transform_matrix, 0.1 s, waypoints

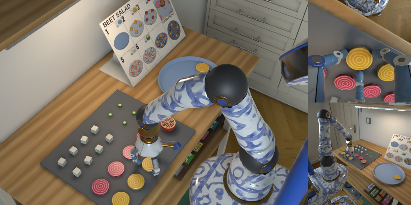R 375 105 28, -1 0 -100, 6 100 -1, 57, tips 0 -36 147, 32 18 146, -32 19 146. Base. Camera -30 672 1127, 38 -55 -75, -82 -57 0
matrix: -0.998 0.057 -0.011 0.375 0.057 0.998 -0.005 0.105 0.011 -0.005 -1.000 0.028; gripper: 0.057; thumb: 0.000 -0.036 0.147; index: 0.032 0.018 0.146; middle: -0.032 0.019 0.146
base: 0.000 0.000 0.000

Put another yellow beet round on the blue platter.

matrix: -0.998 0.063 -0.010 0.375 0.063 0.998 -0.002 0.105 0.009 -0.003 -1.000 0.020; gripper: 0.038; thumb: 0.000 -0.032 0.146; index: 0.029 0.017 0.146; middle: -0.028 0.017 0.146
base: 0.000 0.000 -0.001
